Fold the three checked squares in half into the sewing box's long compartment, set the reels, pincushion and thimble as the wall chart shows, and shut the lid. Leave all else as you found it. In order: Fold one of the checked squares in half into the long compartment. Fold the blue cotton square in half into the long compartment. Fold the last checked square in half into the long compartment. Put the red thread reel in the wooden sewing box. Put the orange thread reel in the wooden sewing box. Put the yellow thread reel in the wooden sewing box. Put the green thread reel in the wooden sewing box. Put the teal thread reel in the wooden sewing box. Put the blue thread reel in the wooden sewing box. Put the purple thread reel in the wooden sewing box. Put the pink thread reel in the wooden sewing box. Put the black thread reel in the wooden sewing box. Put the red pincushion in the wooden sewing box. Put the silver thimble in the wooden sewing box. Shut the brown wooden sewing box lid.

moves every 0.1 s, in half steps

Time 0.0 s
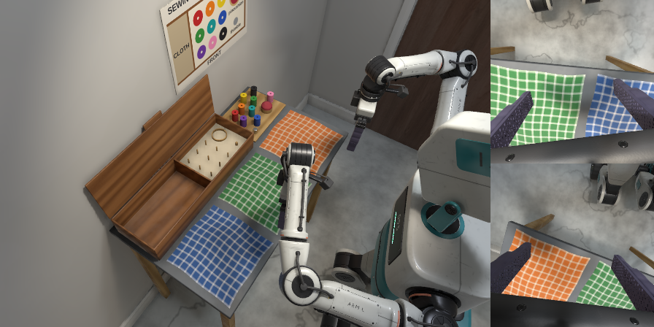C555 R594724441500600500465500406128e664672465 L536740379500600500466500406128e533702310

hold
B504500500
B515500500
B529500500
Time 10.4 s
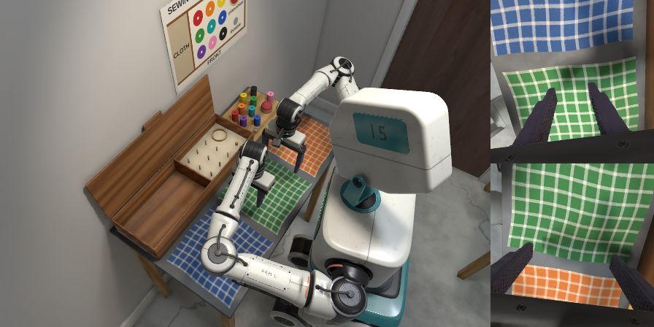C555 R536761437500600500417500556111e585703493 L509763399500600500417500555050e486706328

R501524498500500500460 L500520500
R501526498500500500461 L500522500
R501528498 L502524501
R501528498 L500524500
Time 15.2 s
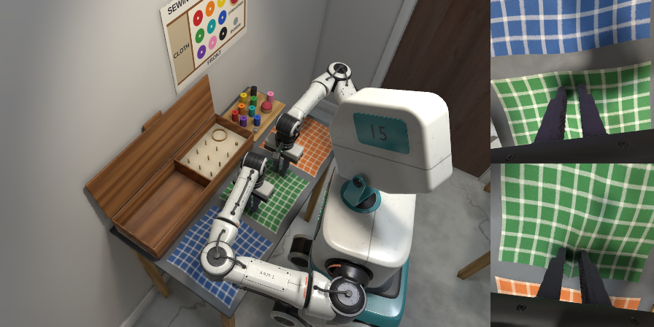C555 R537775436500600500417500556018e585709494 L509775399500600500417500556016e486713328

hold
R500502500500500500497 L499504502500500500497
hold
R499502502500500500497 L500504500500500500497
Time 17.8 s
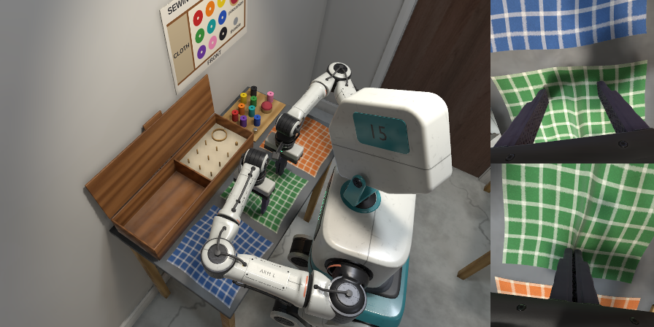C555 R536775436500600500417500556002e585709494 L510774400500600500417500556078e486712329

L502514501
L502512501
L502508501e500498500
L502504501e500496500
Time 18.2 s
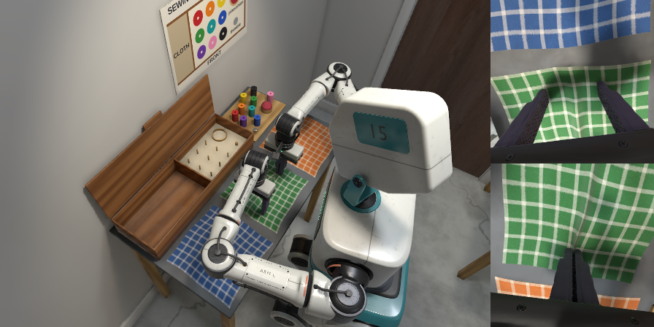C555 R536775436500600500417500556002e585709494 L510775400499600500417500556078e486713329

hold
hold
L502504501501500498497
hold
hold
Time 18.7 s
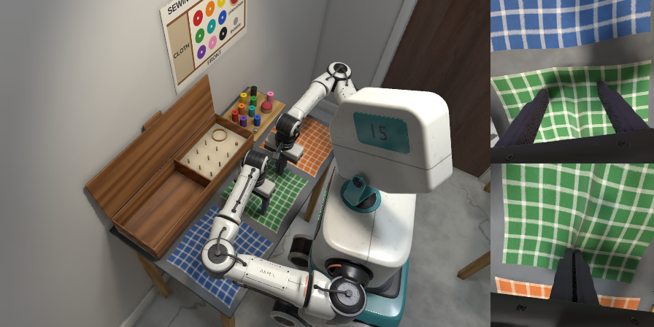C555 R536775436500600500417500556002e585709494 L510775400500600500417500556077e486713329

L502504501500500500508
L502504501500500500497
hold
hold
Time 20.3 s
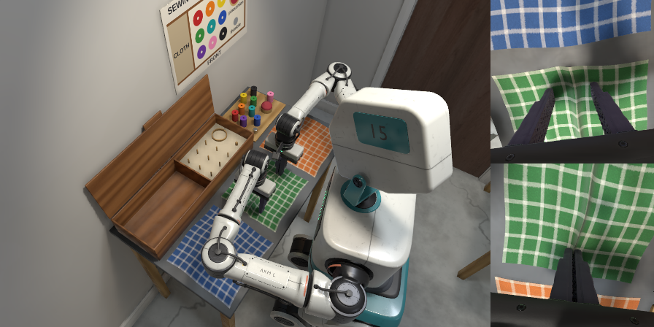C555 R536775436500600500417500556002e585709494 L511775400500600500417500556057e486713330

L498504499500500500497
hold
L500504500500500500497
hold
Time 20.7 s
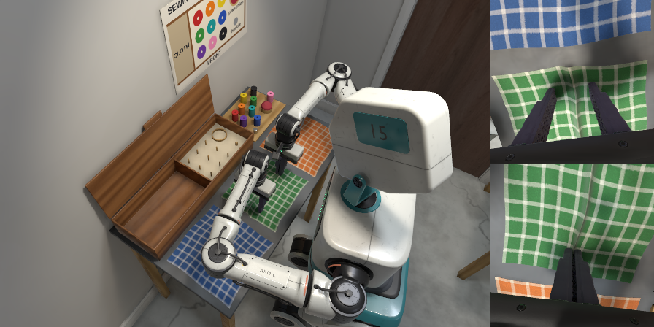C555 R536775436500600500417500556002e585709494 L511775400500600500417500556052e486713330

L498504499500500500497
hold
L498504499500500500497
hold
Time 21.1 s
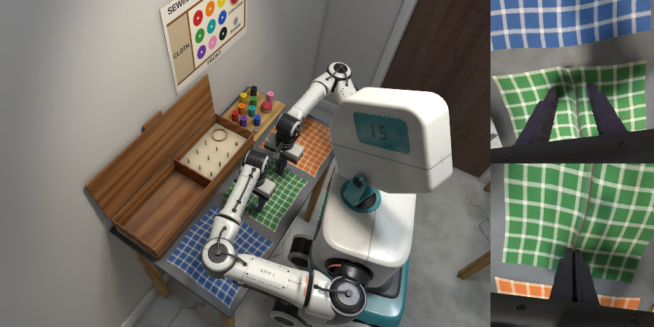C555 R536775436500600500417500556002e585709494 L511775400500600500417500556047e486713330

L500504500500500500497
hold
L498504499500500500497
hold
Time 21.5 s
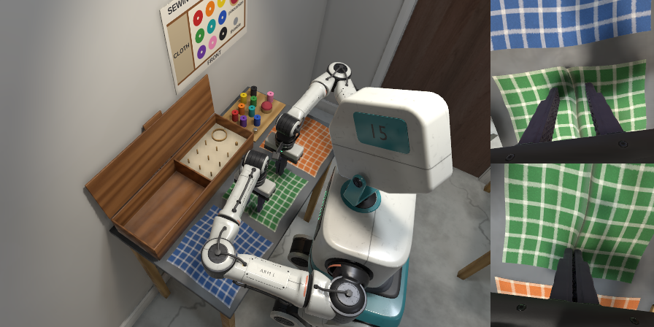C555 R537775436500600500417500556002e585709494 L511775400500600500417500556041e486713330

L500504500500500500497
hold
L498504499500500500497
hold
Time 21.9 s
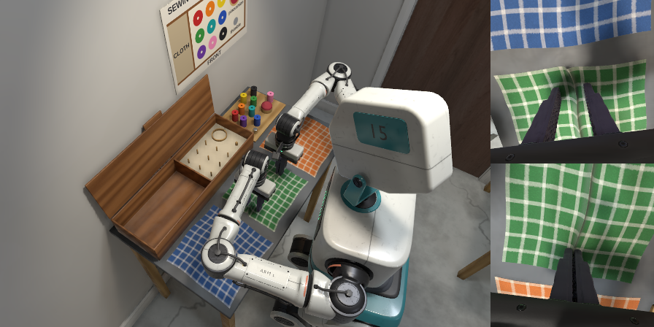C555 R537775436500600500417500556002e585709494 L511775400500600500417500556036e486713329

L498504499500500500497
hold
L500504500498500499497
hold
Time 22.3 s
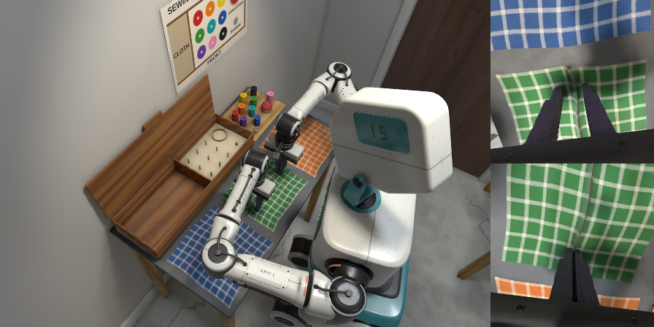C555 R536775436500600500417500556002e585709494 L511775400500600500417500556031e486713330

L500504500500500500497
hold
L500504500500500500497
hold
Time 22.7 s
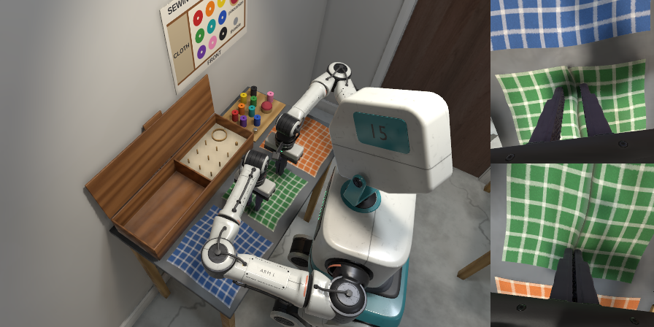C555 R536775436500600500417500556002e585709494 L511775400500600500417500556026e486713330

L500504500500498500497
hold
L500504500500500500497
hold
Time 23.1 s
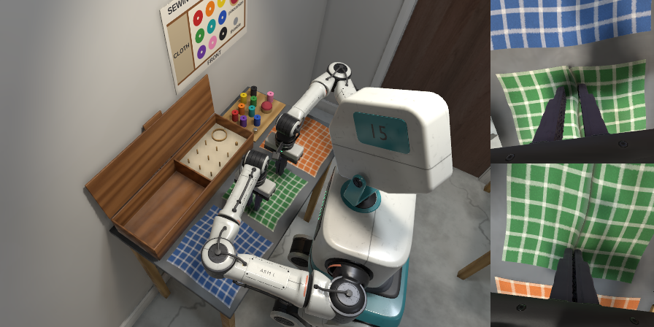C555 R537775436500600500417500556002e585709494 L511775400500600500417500556021e486713330

L498504499500500500497
hold
L498504499500500500497
hold
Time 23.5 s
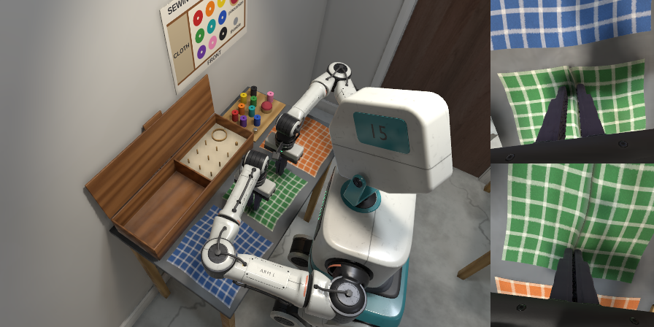C555 R537775436500600500417500556002e585709494 L511775400500600500417500556016e486713330

L500504500498500499497
hold
L500504500500500500497
hold
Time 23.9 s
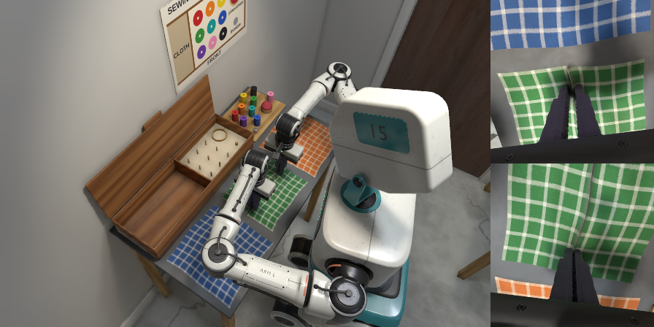C555 R536775436500600500417500556002e585709494 L511775400500600500417500556010e486713330

L500504500500500500497
hold
L501504498500500500497
hold
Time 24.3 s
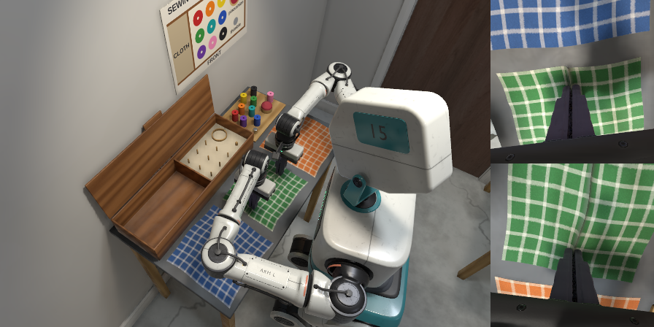C555 R536775436500600500417500556002e585709494 L510775401499600500417499556002e486713330

L501504498
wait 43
R500498500 L501500498
R500492500 L501494498
R499484502 L501484498
R499478502 L500478500
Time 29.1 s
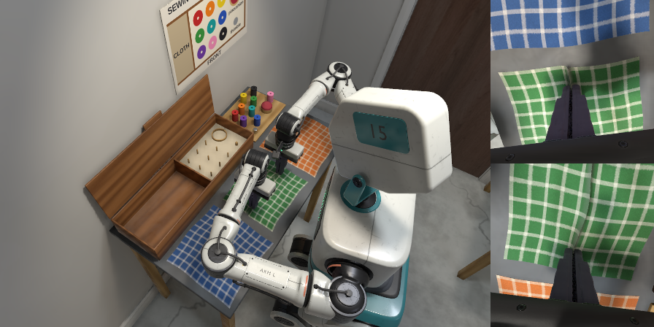C555 R537774436500600500417500556002e585708494 L511774400500600500417500556002e486712330

R500472500 L500472500
R500468500 L500468500
R499462502 L500462500
R499458502 L500458500
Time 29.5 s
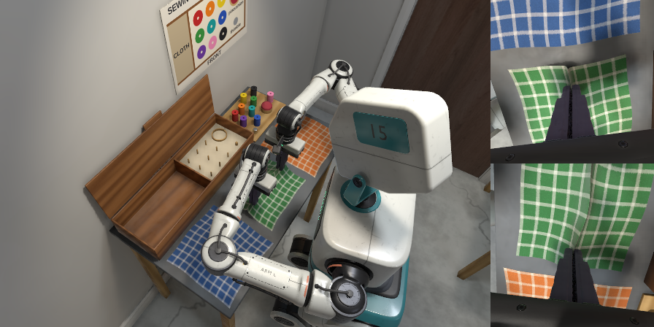C555 R536766436500600500417500556002e585706493 L511766400500600500417500556002e486708330

R500452500e496476495 L501452498
R500450500e496474495 L500448500
R500448500e495476494 L500448500e506464502
R499446502e495476494 L501448498e508452498
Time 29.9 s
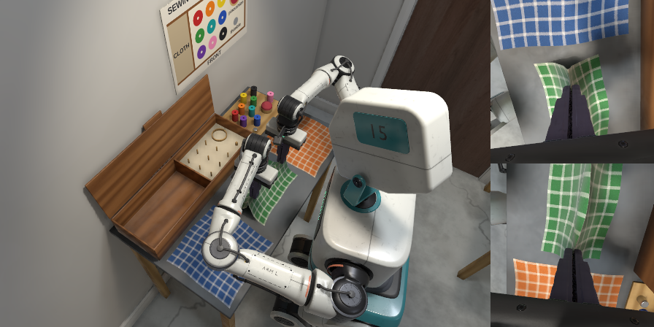C555 R536757436500600500417500556002e585701493 L511757400500600500417500556002e487702330

R497446501 L498446499e509448497
R494448498 L494446498e509454494
R489448498 L491448496e510454492
R483450496502500501500 L486450495502500501500e512452486
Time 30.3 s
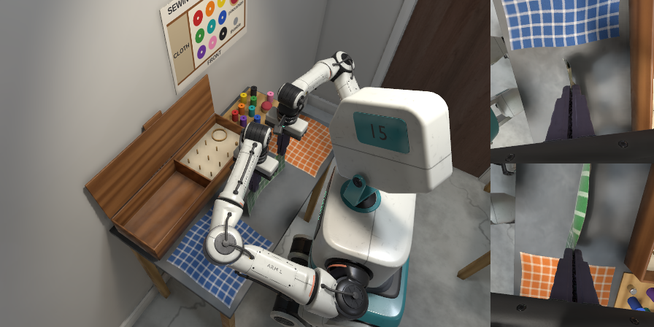C555 R535743436500600500417500556002e583695491 L510743400500600500417500556002e490691329

R480454494503500502500 L480454494e509464484
R478458493503500502500 L477458491502500504500
R474464492502500504500e483470486 L476464493
R474470492502500504500e489464485 L474468492502500504500e506474485
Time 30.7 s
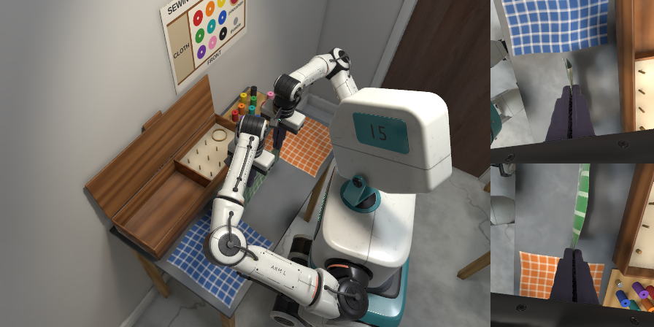C555 R530733435498600502417497556002e578689488 L505734398498600502417497556002e491685326

R476472493502500504500e489470485 L474472492502500504500e509466480
R477472491502500504500e487478487 L477474491502500504500e509474484
R478476493502500504500e490476486 L480476494
R482480495502500504500e497472486 L482478495501500503500
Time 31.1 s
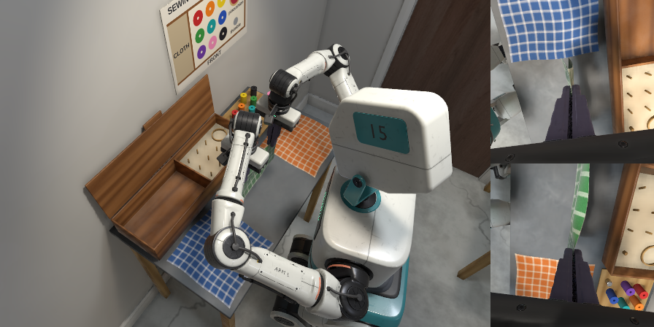C555 R525727433495600504417494556002e575683484 L500727396495600503417494556002e492679323

R483480496e496478488 L485480494502500504500
R485482494501500503500e492486490 L486482495
R486486495 L486486495
R489488498502500501500 L488488497502500501500
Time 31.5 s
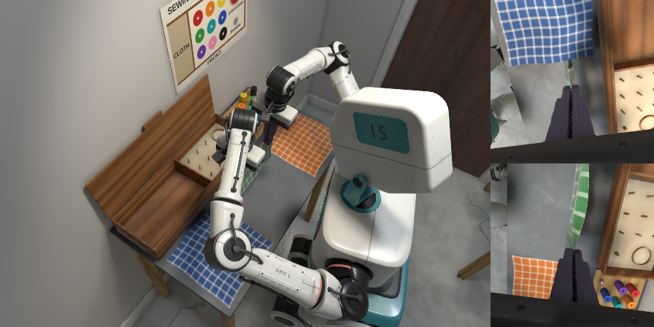C555 R521723432494600504417492556002e573679482 L496723395494600504417492556002e493678321

R492490497 L491490499
R494492498501500503500e505488493 L494492498
Re508488496
hold
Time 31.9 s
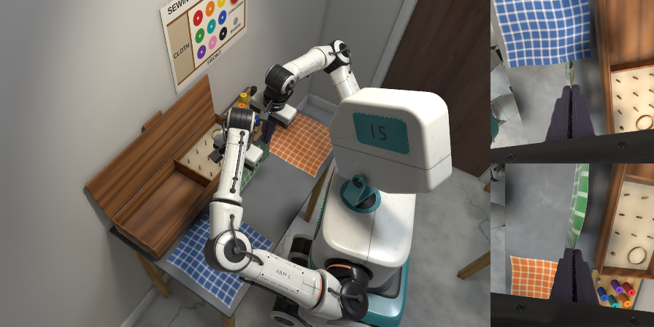C555 R520722432493600505417491556002e574677481 L495722395493600505417492556002e493677320

hold
hold
hold
hold
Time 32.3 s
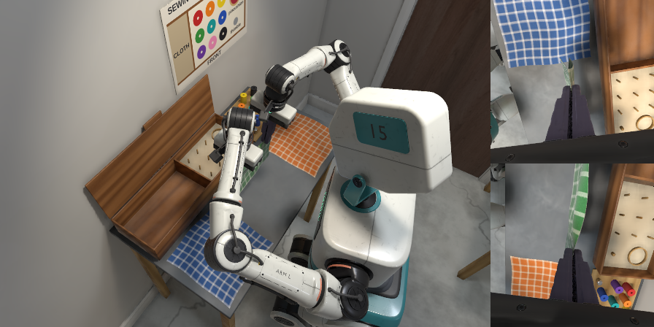C555 R520722432493600505417491556002e574677481 L495722395493600505417492556002e493677320

hold
hold
R495500497 L497500498
R489500495 L492500494501500503500
R484500491502500501500 L484500491
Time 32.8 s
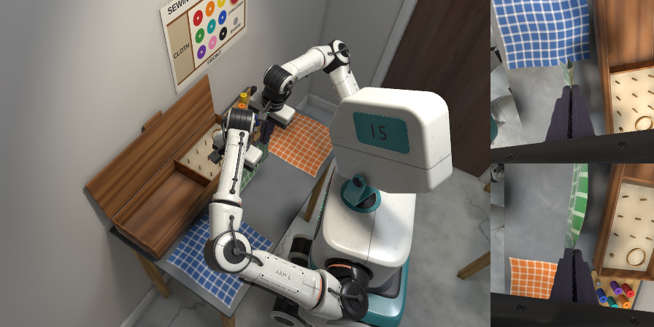C555 R518722431493600505417491556002e573677480 L494722394492600505417491556002e493677320

R481500489 L481500489
R477498487502500501500 L476500486502500501500
R471498485501500503500 L471500485
R466500482502500504500 L466498482502500504500
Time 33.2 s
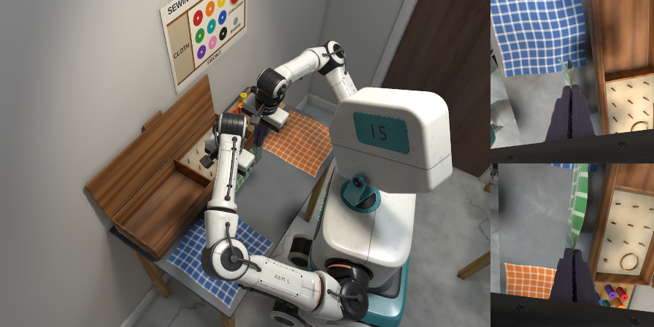C555 R512721428491599506418489556002e568676477 L488722391491599506418489556002e491679317

R463500480502498504500 L460498480
R456498475502500504500 L455498477502500504500
R452500474504500505500 L452500474504500505500
R446500473503500507500 L449500472504500505500
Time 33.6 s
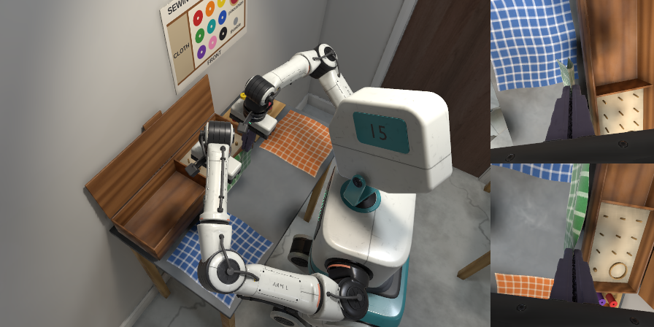C555 R504721423489599508418486555002e561674471 L479721387488599508418486555002e490680311

R445498470503500507500 L445498470502500504500
R443498470504500505500 L443498470501500506500e499502470
R441498469504500505500 L442498468503500507500
R442498468503500507500 L441496469503498507500
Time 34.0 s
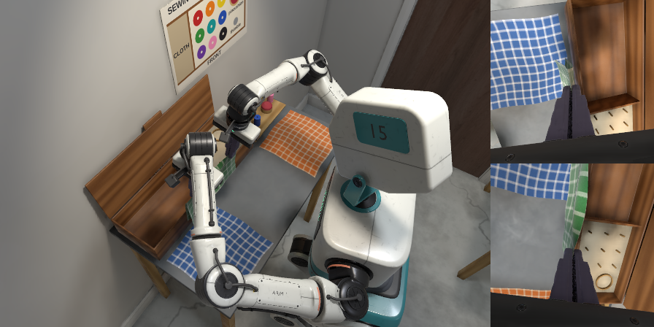C555 R491721417486598511418482555002e552672462 L467721380485598510419482555002e489682304

R441498469503500507500 L442498472504498505500
R440500474503500507500 L440500474504500505500
R440500478503500507500 L438500477503500507500
R440502485504500508500 L438502484504500508500
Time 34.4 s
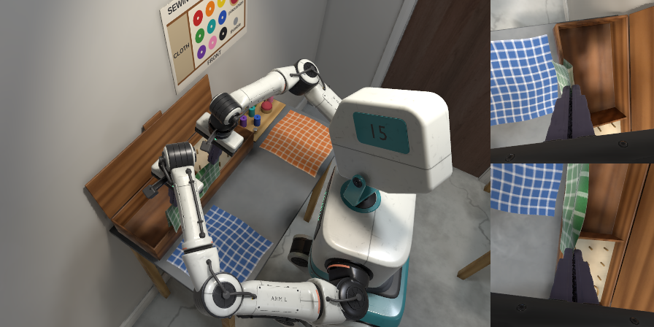C555 R478721411482597513419478555002e544673451 L453721374481597512419477554002e488684300

R440502493504498508500 L441502494504500508500
R442502499504498508500 L442502499504500508500
R445504506504500508500 L445504506504500508500e499500509
R447504510505500511500 L449504511504500508500
